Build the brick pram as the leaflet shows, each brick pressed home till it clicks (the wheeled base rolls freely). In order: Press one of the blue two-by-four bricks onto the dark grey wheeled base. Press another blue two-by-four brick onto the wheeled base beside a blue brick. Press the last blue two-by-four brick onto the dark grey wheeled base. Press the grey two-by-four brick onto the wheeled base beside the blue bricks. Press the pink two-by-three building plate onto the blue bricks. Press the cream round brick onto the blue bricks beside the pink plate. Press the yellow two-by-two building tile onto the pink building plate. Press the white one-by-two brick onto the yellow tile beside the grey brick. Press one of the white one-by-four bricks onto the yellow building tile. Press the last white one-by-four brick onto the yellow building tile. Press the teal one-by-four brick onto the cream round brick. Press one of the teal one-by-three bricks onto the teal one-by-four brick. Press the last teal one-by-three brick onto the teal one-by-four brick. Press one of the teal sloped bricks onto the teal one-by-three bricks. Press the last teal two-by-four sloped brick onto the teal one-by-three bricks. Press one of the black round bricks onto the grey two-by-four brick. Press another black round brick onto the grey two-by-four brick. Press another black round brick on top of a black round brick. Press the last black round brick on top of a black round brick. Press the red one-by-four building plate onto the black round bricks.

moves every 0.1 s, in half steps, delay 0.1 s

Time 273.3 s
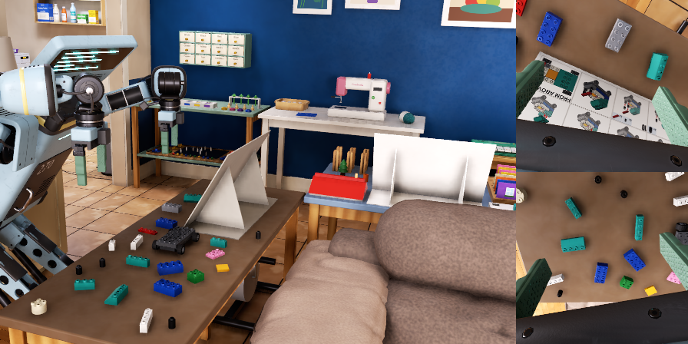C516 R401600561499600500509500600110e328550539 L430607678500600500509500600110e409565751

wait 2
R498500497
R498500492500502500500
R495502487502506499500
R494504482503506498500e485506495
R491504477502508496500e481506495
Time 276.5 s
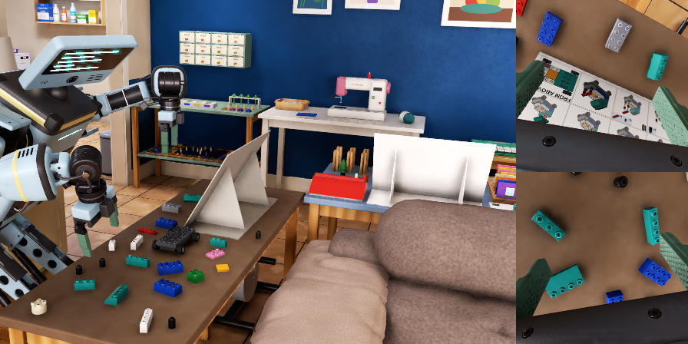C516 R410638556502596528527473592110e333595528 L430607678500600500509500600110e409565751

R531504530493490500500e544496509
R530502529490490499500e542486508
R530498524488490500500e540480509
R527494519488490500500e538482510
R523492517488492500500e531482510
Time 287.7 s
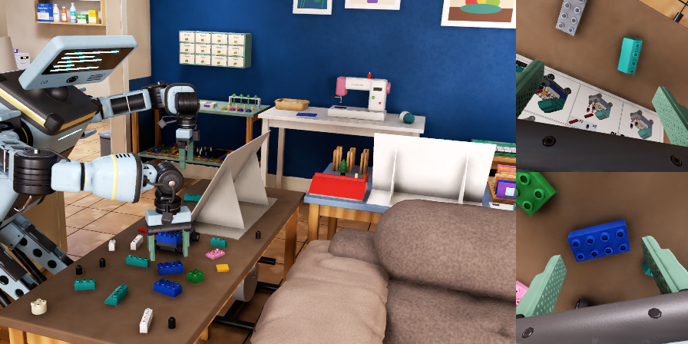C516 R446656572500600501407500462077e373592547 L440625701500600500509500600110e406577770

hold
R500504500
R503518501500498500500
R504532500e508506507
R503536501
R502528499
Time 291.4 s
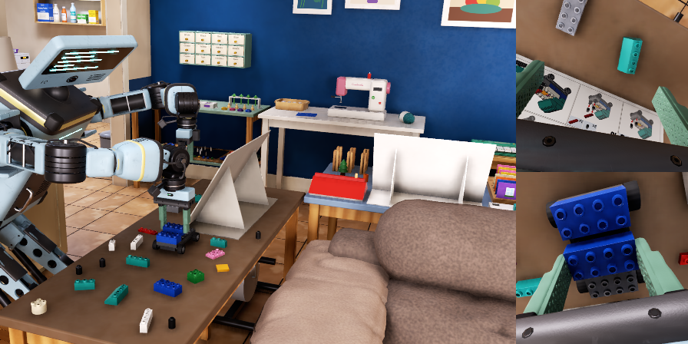C516 R443653612501600501405501530062e386589560 L440625701500600500509500600110e406577770

R499508494
R499510498
R500510500
R500512500
R500516500
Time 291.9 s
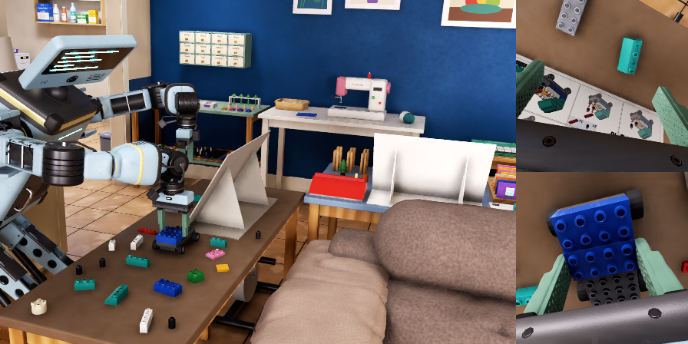C516 R443655611501600501405501530062e385590559 L440625701500600500509500600110e406577770

R499526498498500501500
R499532498
R499530498
hold
hold
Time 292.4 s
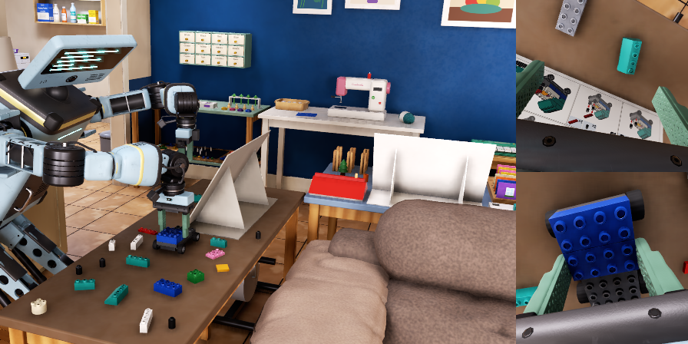C516 R443656612501600500405501530062e386591560 L440625701500600500509500600110e406577770

hold
R498514497
R498502497500500500510
R499498498500500500508
R500498500
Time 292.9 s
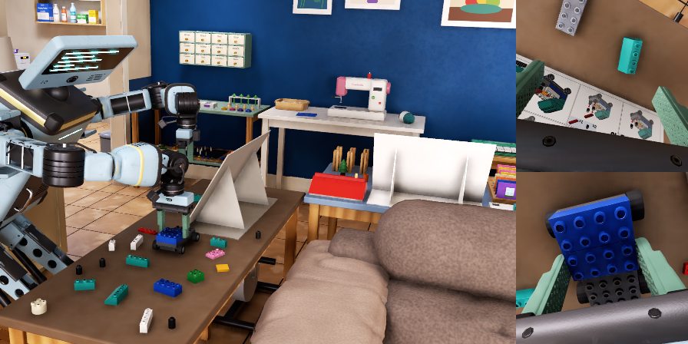C516 R443656611501600500405501530071e385591559 L440626701500600500509500600110e406577770

hold
R500496500
R500480500
R501460495e495474496
R502452471500502500500
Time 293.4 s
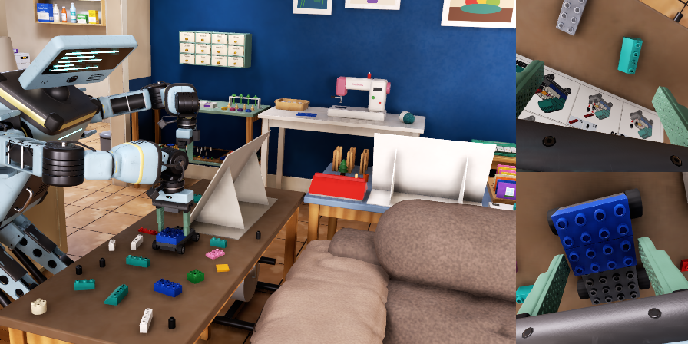C516 R443653611501600500405501530070e385590559 L440625701500600500509500600110e406577770

R505456444501506502507
R509480419501508502500
R510504404500508500500
R508514398500508500500e467504466
R509512400500508500500
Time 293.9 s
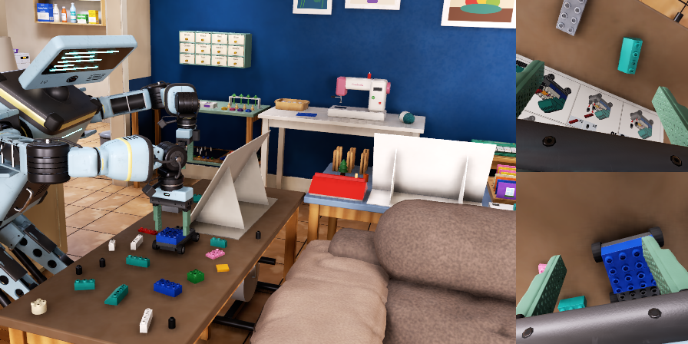C516 R445648589500600501407500537077e377587551 L440625701500600500509500600110e406577770

R509512400500506500500
R509516400500506500500
R509516400497508499500
R509514400497508499500e487504489
R509512403500508500500e492504493
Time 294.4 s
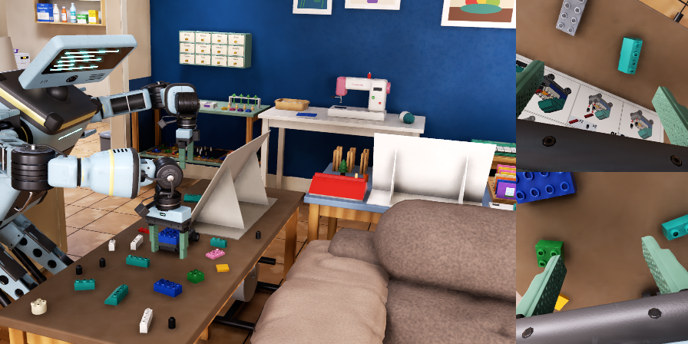C516 R448651561500600500410500543077e372590546 L440625701500600500509500600110e406577770

R509512412500508500500e497504499
R506518434
R504522459499504498500
R502516480
hold
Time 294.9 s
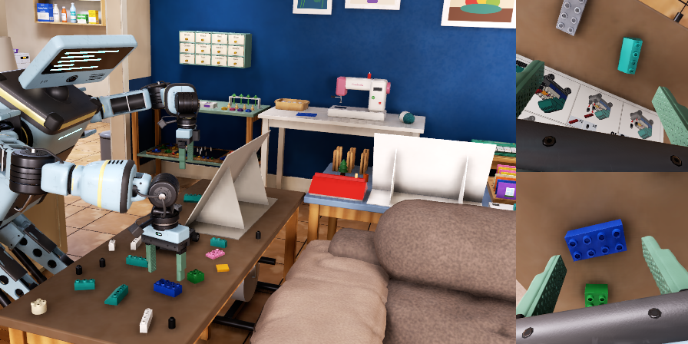C516 R449656546501600501412500547077e372591546 L440625701500600500509500600110e406577770

hold
hold
R502518499498498501500
R506536499
R504540500
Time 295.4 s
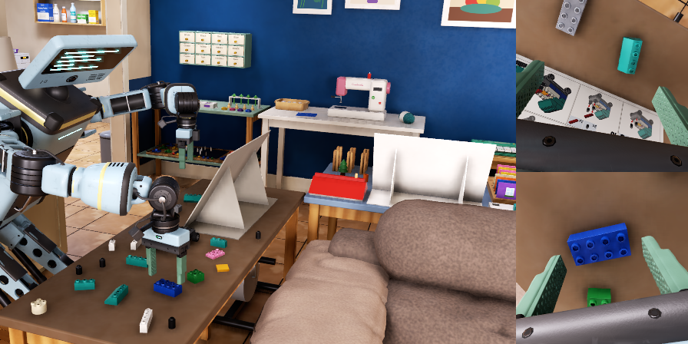C516 R450660545500600500411500546077e373593547 L440625701500600500509500600110e406577770

R503530501
R500518500
R500508500
R500504500
hold
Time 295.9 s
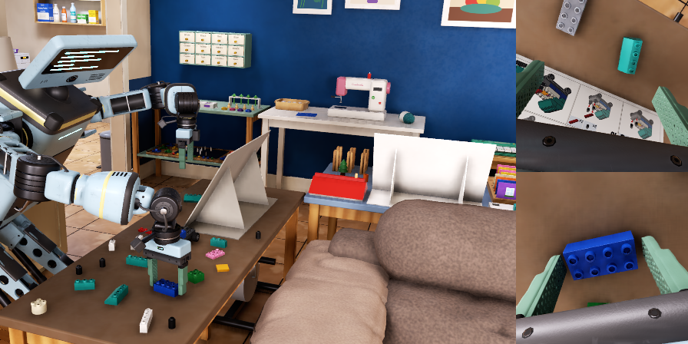C516 R450664545500600500411501546077e373596547 L440625701500600500509500600110e406577770

R500500500500500500460
R500500500500500500460
R500500500500500500460
R500500500500500500490
R500496500500500500490
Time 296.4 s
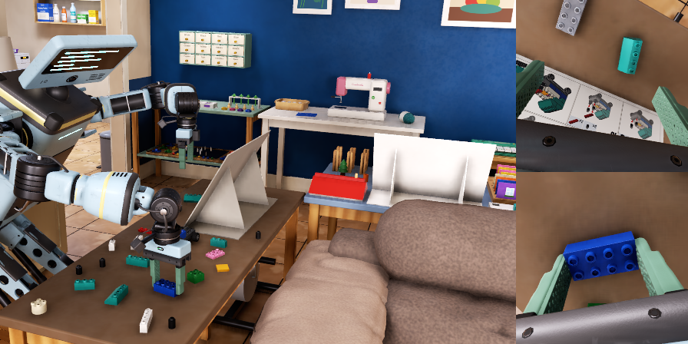C516 R450664545501600500411501546062e373596547 L440625701500600500509500600110e406577770

R499478503500500500490
R500456507
R498436524500498500500
R497428548501494502500
R497444575501494502500e498472501
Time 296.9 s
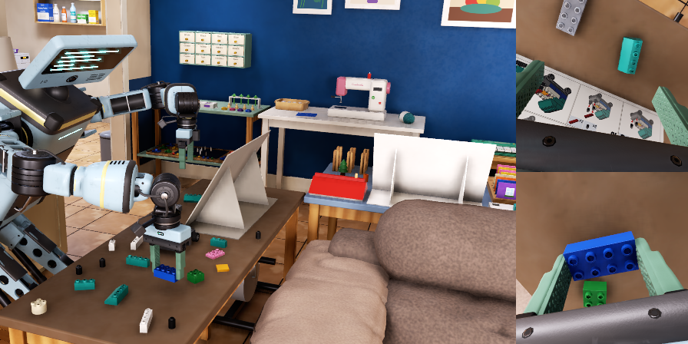C516 R450651551500600500410500545062e372591546 L440625701500600500509500600110e406577770

R496470597500494500500e506476506
R494486605500492500500e510484510
R496490606502492499500
R494496605501494502500
R495494607501494502500
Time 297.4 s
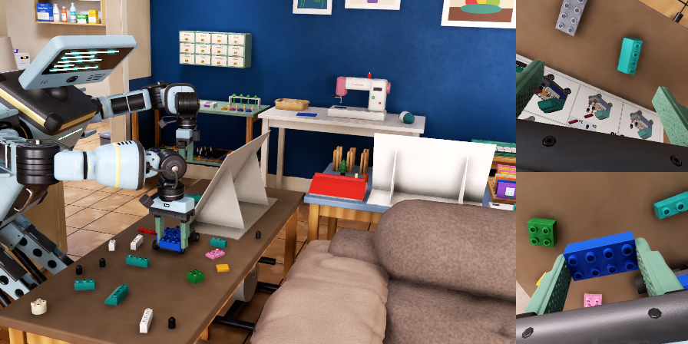C516 R449647576501600500408501539062e375587548 L440625701500600500509500600110e406577770

R495494607501494502500e530490531
R495494607502494499500
R495492607502494499500
R494496605500494500500
R495506600500494500500
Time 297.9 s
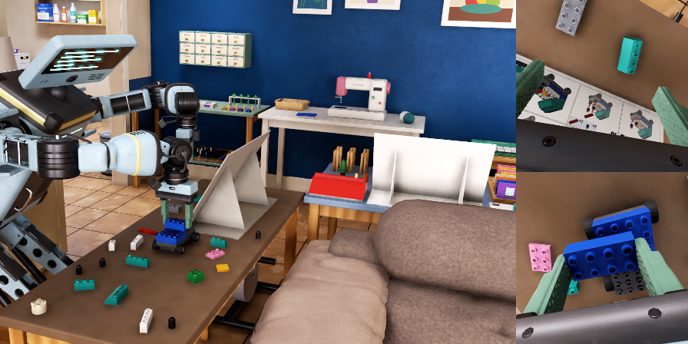C516 R447645605501600500406501534062e383586557 L440625701500600500509500600110e406577770

R497520587500494500500e534504547
R499536554e523512533
R500542523500498500500e511518515
R500530504e501512502
hold
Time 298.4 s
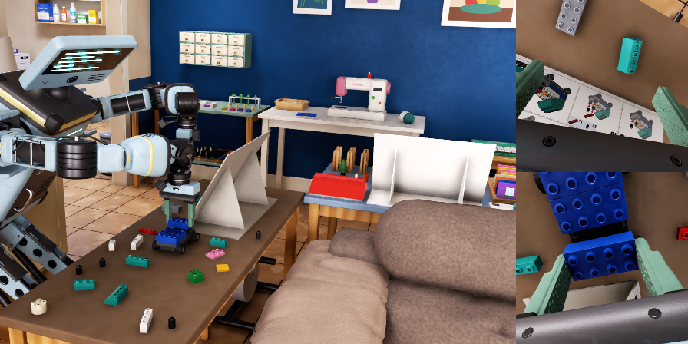C516 R446653621500600500405500530062e391589567 L440625701500600500509500600110e406577770

hold
R500500500
R499500498
R498504492
R496506486500498500500
R496508486
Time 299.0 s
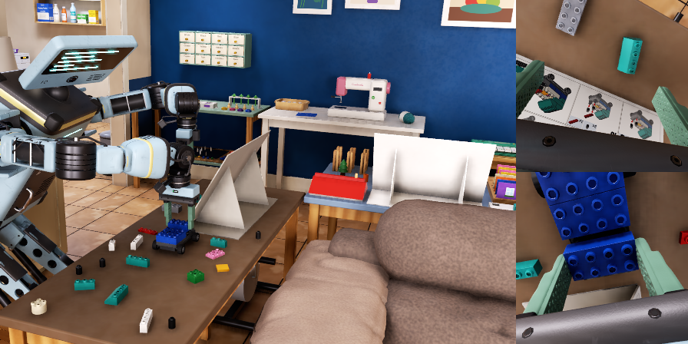C516 R446654620501600500405501530062e390589566 L440625701500600500509500600110e406577770

R498510492
R499510498
R500510500
R500512500
R500516500
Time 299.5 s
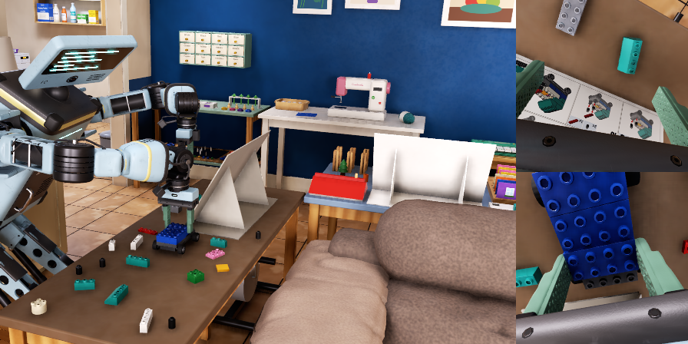C516 R445655619501600500404501529062e389590565 L440625701500600500509500600110e406577770

R499526498
R499532498
R499532498
hold
hold
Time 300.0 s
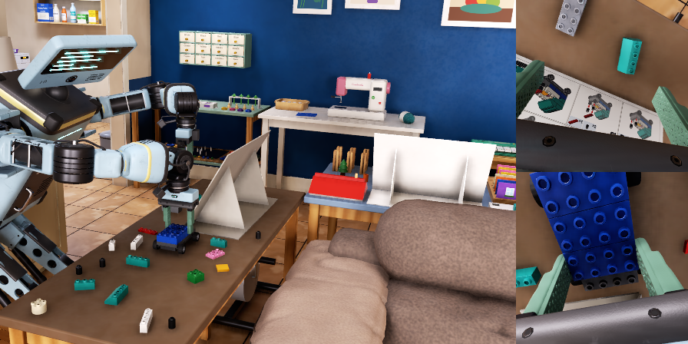C516 R446656619501600500404501529062e390591566 L440625701500600500509500600110e406577770

hold
R498514497
R498502497501500502510
R499500498500500500508
R500498500
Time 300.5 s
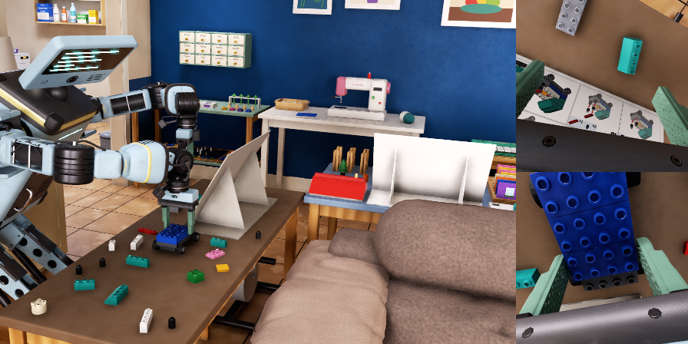C516 R445656619501600500404501529070e389591565 L440626701500600500509500600110e406577770

hold
R500494500
R500480500
R500462500e501476502
R499452498
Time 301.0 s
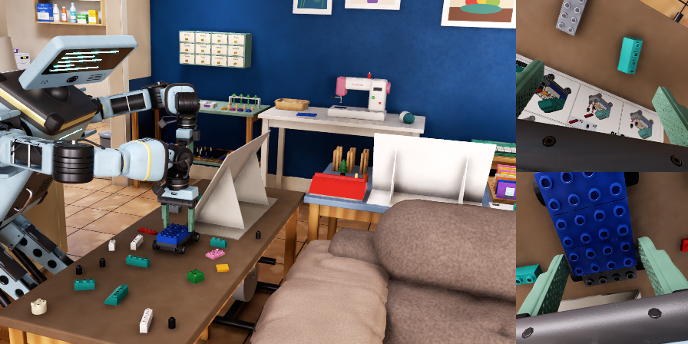C516 R445653619501600500404501529070e389590565 L440625701500600500509500600110e406577770

R500454500
R500474500
R500492500
hold
hold
R500496500 L500496500
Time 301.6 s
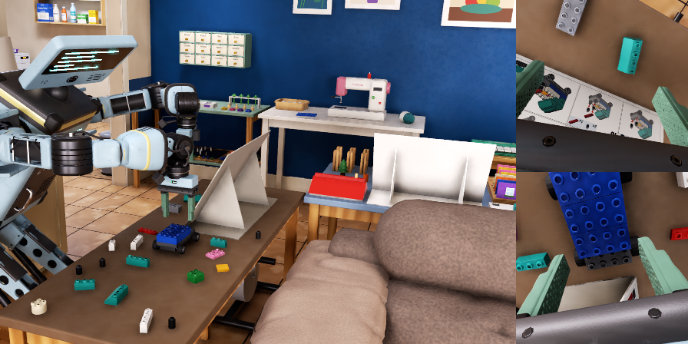C516 R445645619501600500404501529070e389585565 L440625701500600500509500600110e406577770

R500488500e500510500 L500486500e503512498
R500474500e498514501 L500474500e503512498
R502464499e498502504 L500464500e501500495
R500454500e497490506 L500454500e500488493
R500446500e497484506 L500446500e499482491
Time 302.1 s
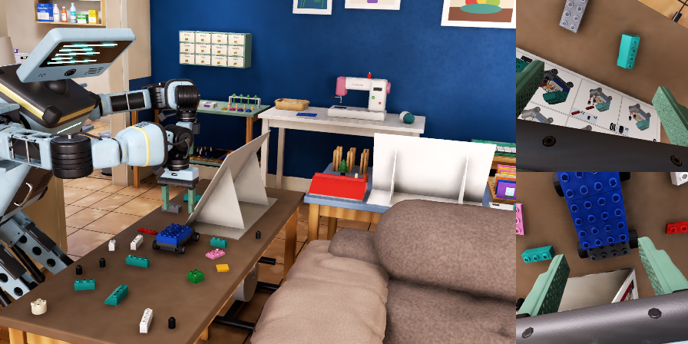C516 R445638619501600500404501529070e388586565 L440618701500600500509500600110e407578769

R500444500e498478508 L500444500e499476491
R500452500e497476506 L500452500501500497500e499476494
R501460502e497476506 L502460499e497476495
R500462500499500498500e497476506 L500462500e497474495
R500462500e495474507 L500462500e497472495
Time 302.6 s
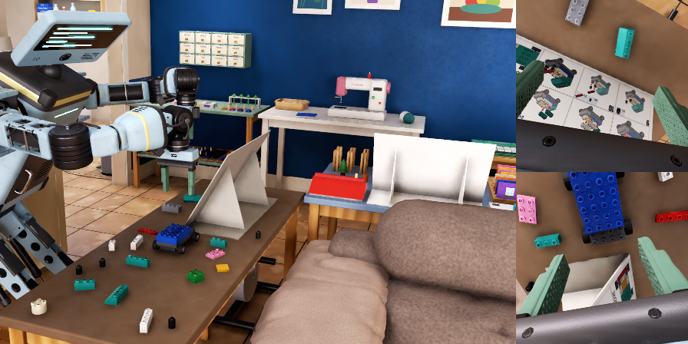C516 R446625619501600500404501529070e388581567 L440605701501600500509500600110e406572767

R500456500e495470507 L500456500e494470494
R500454500e496468509 L500454500e494468494
R500462500e494470510 L500462500e494470494
R500460500e494468510 L500460500e493470492
R500460500e493468511 L500460500e492470493
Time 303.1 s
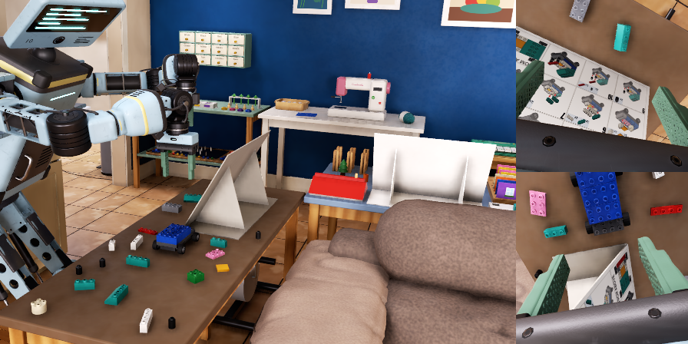C516 R446611619502600500404502529070e386570570 L440592701501600500509500600110e404561765

R500462500e491470512 L500462500e491470492
R500464500e490472515 L500464500e490472490
R500472500e489476518 L500472500e487478489
R498488501499500503500e488482519 L500486500e487486489
R497502499e492500514 L502500499499500503500e492504491
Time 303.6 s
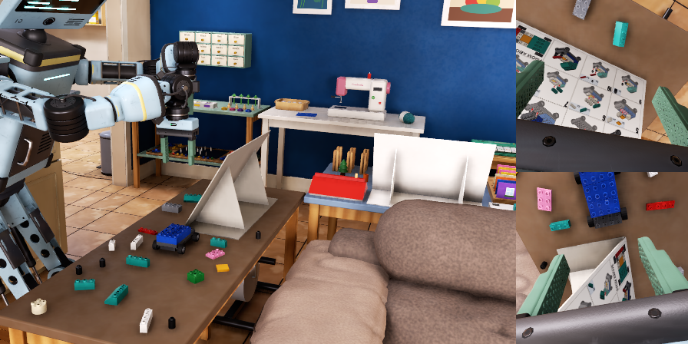C516 R446603619502600500404502530070e384564573 L440583701501600500509500600110e402555763

R500508500e497512506 Le499512494
L500504500
hold
hold
hold
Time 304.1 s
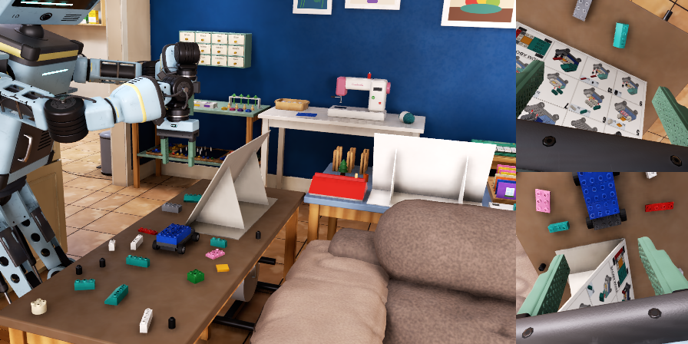C516 R445604619501600500404501530070e383565575 L440584701500600500509500600110e401556762

B505499497
B517496490
R503500498 B531493482
R509504495501500502500 B542490475
B551487470
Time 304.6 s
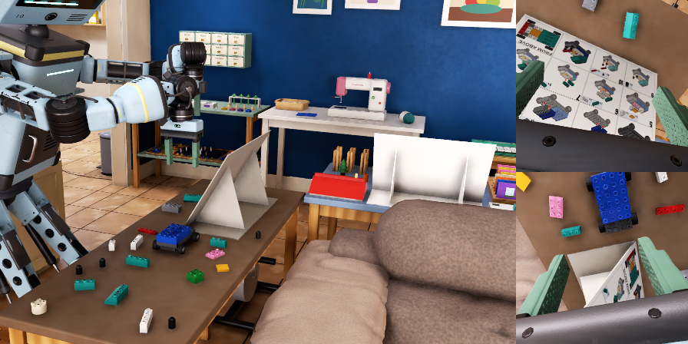C516 R453604608501600500406501534070e389565567 L453584690500600500514500599110e417556753

B557486467
B559486466
B556486467
B551487470
B543489474
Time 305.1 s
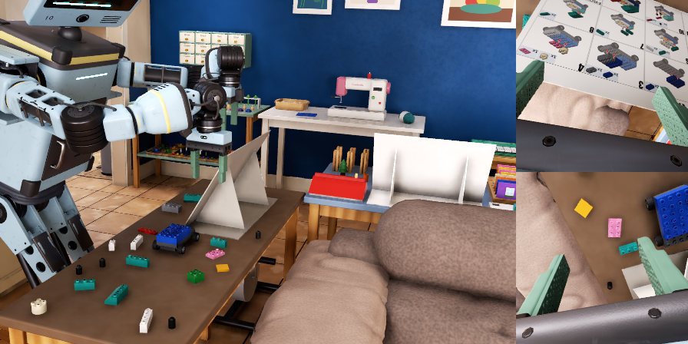C516 R473604581500600500411500545070e402565550 L481584663500600500525500597110e448556732

B532492481
B519496489
hold
hold
hold
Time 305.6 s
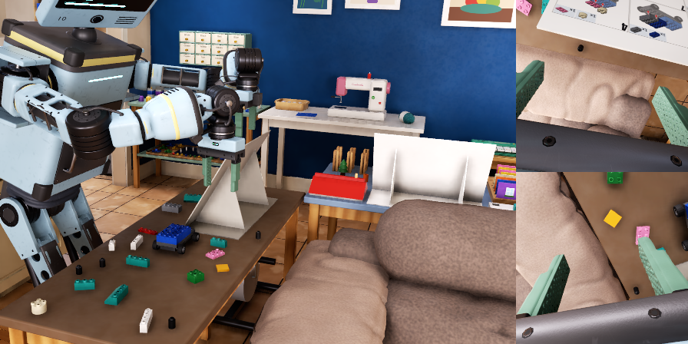C516 R479604569500600500413500549070e409565539 L492584650500600500530500595110e466556718

hold
hold
hold
hold
hold
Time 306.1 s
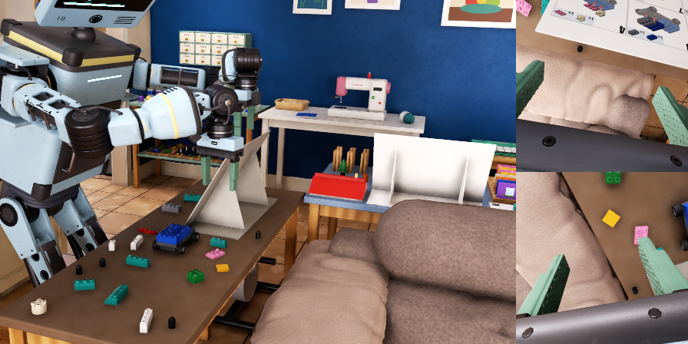C516 R479604569501600500413500549070e409565539 L492584650500600500530500595110e466556718

R500500500
hold
E504501
E524507
E553516
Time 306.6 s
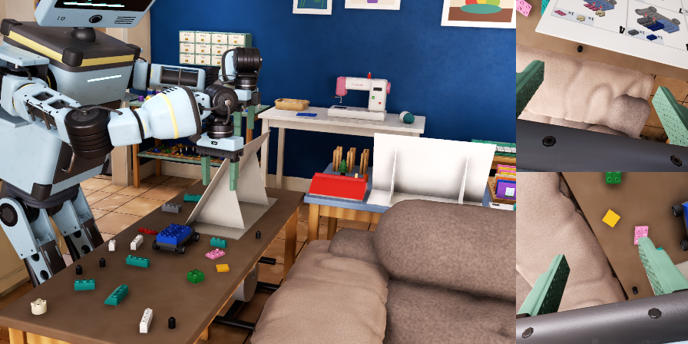C516 R479604569501600500413500549070e409565539 L492584650500600500530500595110e466556718

E580524
E588527
E574523
hold
hold
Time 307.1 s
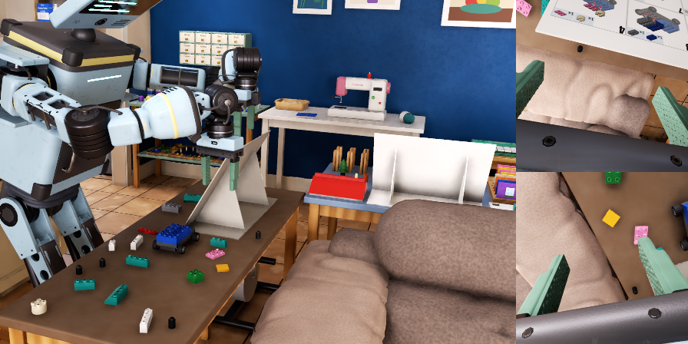C516 R479604569501600500413500549070e409565539 L492584650500600500530500595110e466556718

hold
hold
hold
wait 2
L488504508500508500500e498494515
L473512515500518500500e497488532
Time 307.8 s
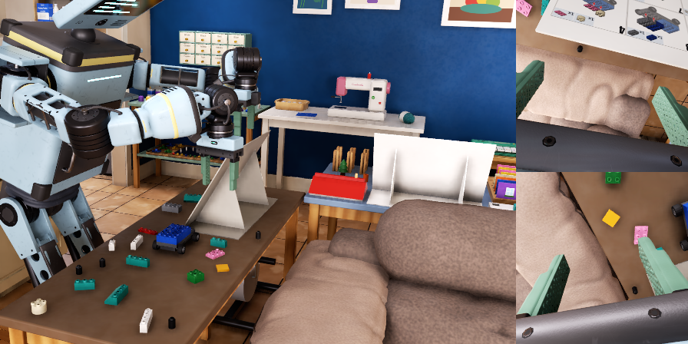C516 R479604569501600500413500549070e409565539 L491584651500600500532500595110e466556719

L461530522500526500500e496488547
L452550529500534500500e492490555
L449556532500536500500e488498556
L447556531499536502468e486514548
L445562532501536502500e486528544
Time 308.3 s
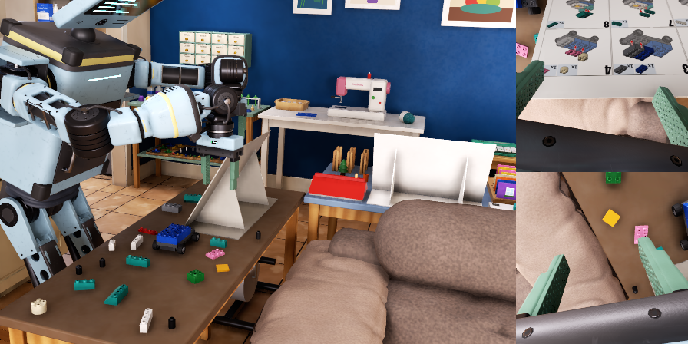C516 R479604569501600500413501549070e409564539 L480595657501600500556500583110e464554730

L447560531500536500500
L447560531500536500500
L449556530500536500500
L447558531501538502500
L447558531501538502500
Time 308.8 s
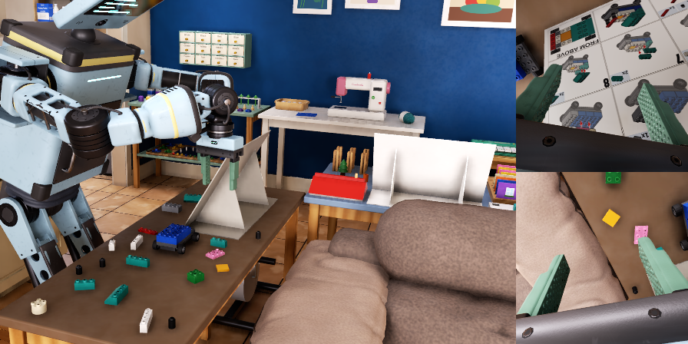C516 R479604569501600500413501549070e409565539 L465612666500600500581500558078e460562742

L447560531500536500500
L447560531500536500500
L447558531501536502500
L449558530500536500500e479516527
L449558530500536500500
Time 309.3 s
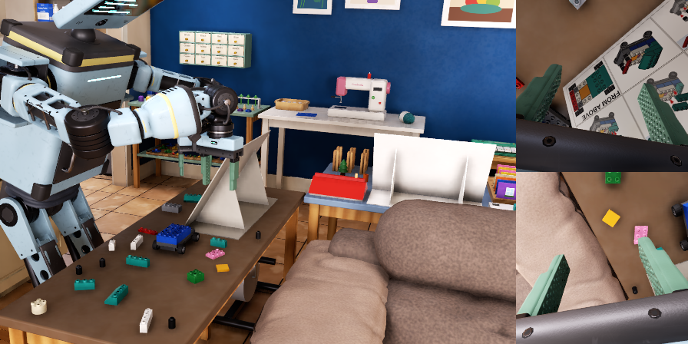C516 R479604569501600500413500549070e409565539 L450628674500600500597500526078e454569750

L446558529500536500500
L446560529498536501500
L447558531498536501500
L447558531500536500500
L451556530500534500500
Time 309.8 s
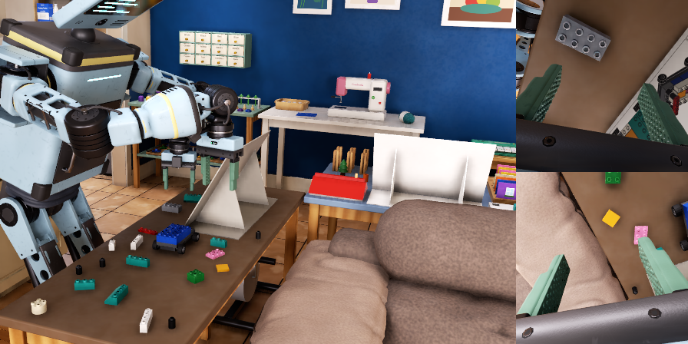C516 R479604569501600500413500549070e409565539 L434647684500600500599500488078e446576758

L463552522500528500500
L475544514500522500500
L487526506
hold
L502498499500500500500
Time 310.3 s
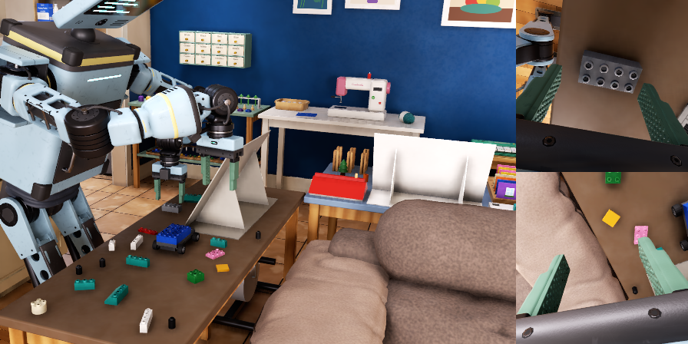C516 R479604569501600500413500549070e409565539 L428656687500600500596500472078e443580760

hold
L502500499
L508506500
L515512500500502500500
L510518499
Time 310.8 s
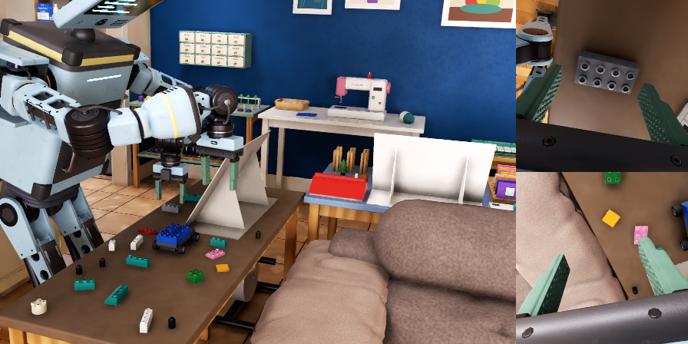C516 R479604569501600500413501549070e409565539 L430657687500600500596500471078e443580760

L502522499
L500522500e504506493
L500520500
L500516500
L500510500
